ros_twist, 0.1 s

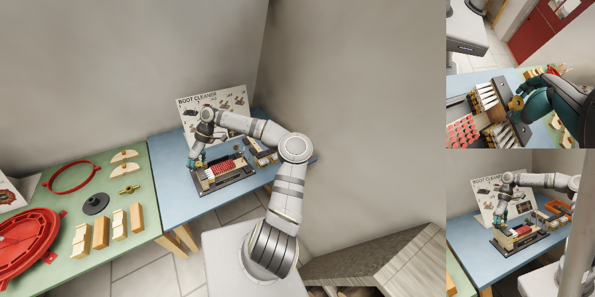R 415 153 140, 0 0 -100, -59 81 0, 38, tips 13 14 104, 20 65 105, 5 65 105. Base. Camera 17 140 658, 66 -16 -74, -23 -97 0

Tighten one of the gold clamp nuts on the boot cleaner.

twist: {linear: {x: -0.002, y: -0.003, z: -0.005}, angular: {x: 0.00, y: 0.00, z: 1.98}}
gripper: {position: 0.028}
thumb: {thumb_x: 0.000, thumb_y: 0.000, thumb_z: 0.000}
index: {index_x: 0.000, index_y: -0.011, index_z: 0.000}
middle: {middle_x: 0.000, middle_y: 0.000, middle_z: 0.000}
cmd_vel: {linear: {x: 0.000, y: 0.000}, angular: {z: 0.00}}
